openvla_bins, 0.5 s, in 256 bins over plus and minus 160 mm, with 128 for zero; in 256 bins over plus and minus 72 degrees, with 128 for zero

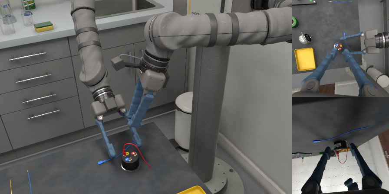R -61 152 874, 41 87 -27, 88 -28 39, 68. L -32 58 787, -31 82 47, -18 -54 82, 20. Camera 647, -3 -84 -55

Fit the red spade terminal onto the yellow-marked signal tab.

111 87 136 128 128 128 140 128 128 128 128 128 128 41
